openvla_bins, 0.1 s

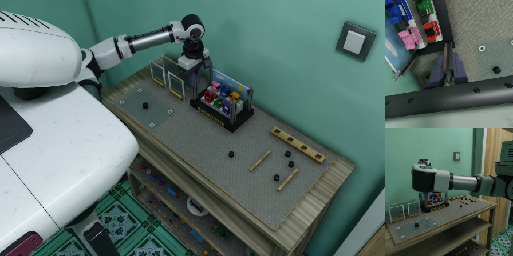R 8 -173 1232, 3 66 75, -70 55 -46, 16. Base. Camera 946, -4 -66 -75

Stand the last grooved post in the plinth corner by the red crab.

128 130 130 128 127 127 0 128 128 128
